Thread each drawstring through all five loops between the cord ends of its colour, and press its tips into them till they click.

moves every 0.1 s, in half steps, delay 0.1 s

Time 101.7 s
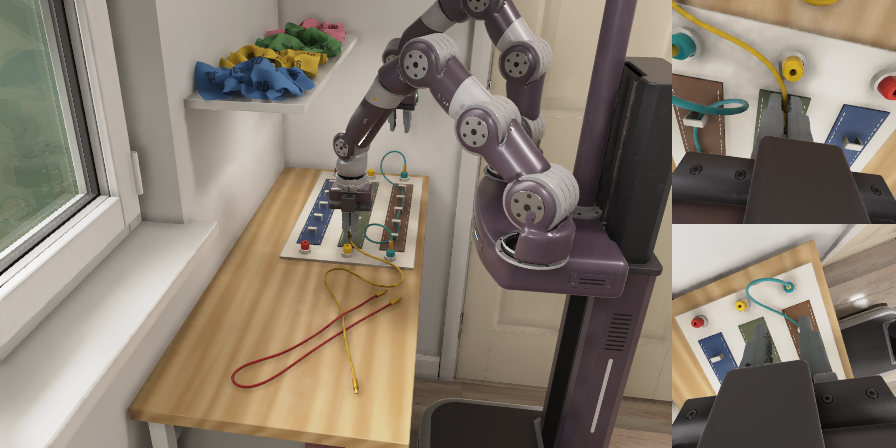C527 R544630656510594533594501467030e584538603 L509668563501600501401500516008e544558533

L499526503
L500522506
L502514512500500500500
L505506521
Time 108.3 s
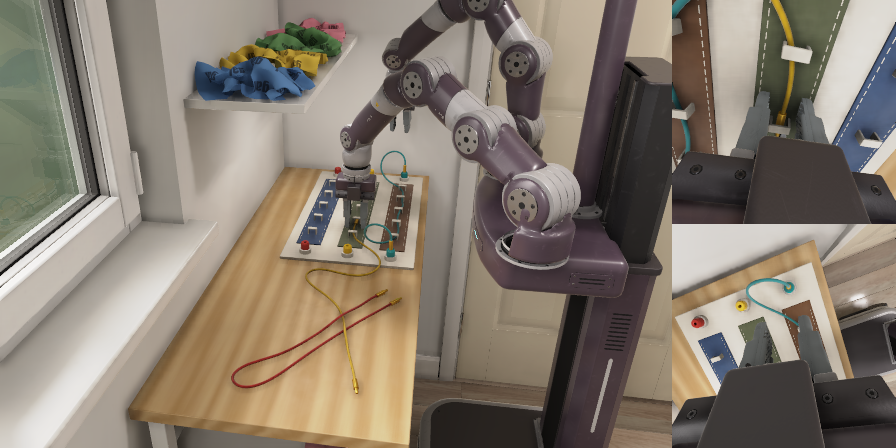C527 R544630656510594533594501467030e584538603 L512673589500600500401500516030e547571548

L489428461500512500500
L480434429500524500500
L482456403500534500500
L491480387499538498500
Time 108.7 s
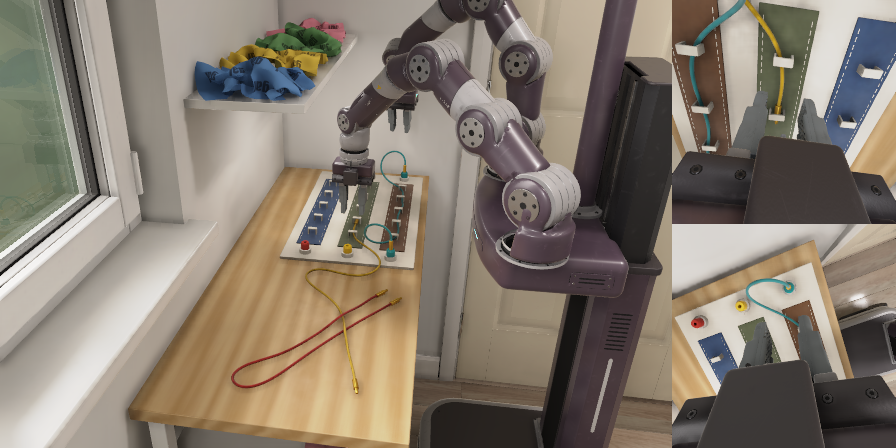C527 R544630656510594532594501467030e584538603 L510659581500600500403500525034e548560540

L502496381499536498500
L510504380498534501500
L518508380498530501500
L523510380497528499500
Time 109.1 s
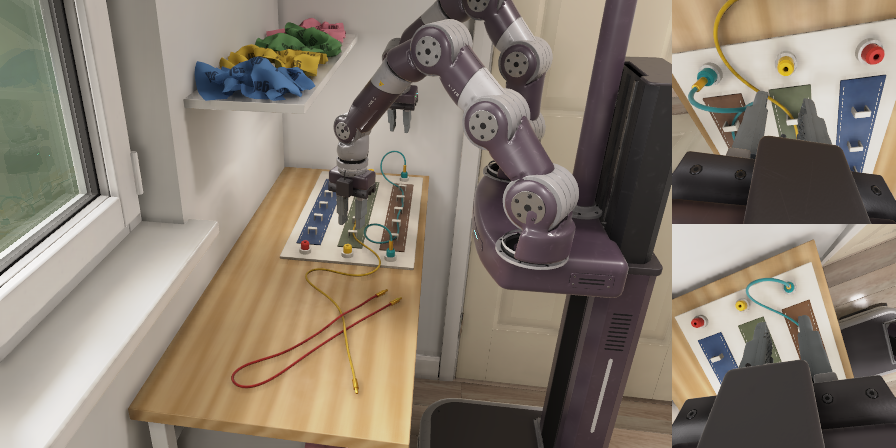C527 R544630656511594532594501467030e584538603 L510657556500600501414500550034e548550526

L528516383498526501500
L534522383498526501500
L538530388497524499500
L539538398497522499500
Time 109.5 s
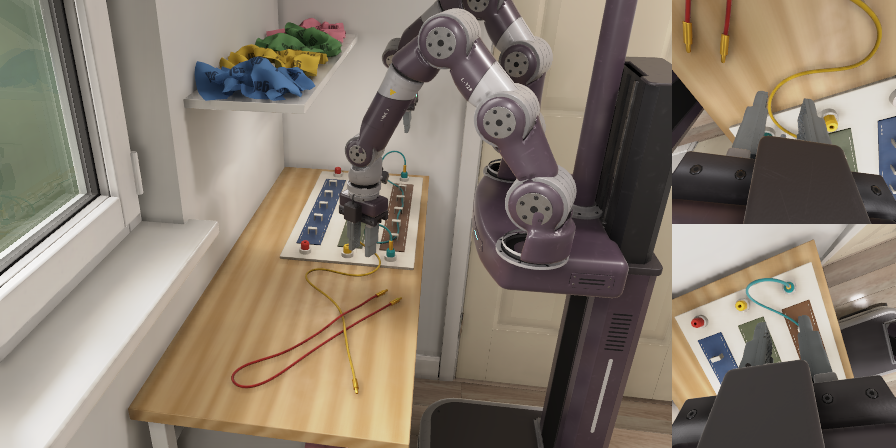C527 R544630656511594532594501467030e584538603 L516661531500600501425499567034e549544514

L530542426498516501500
L519540458498510501500
L511524482
L504506494
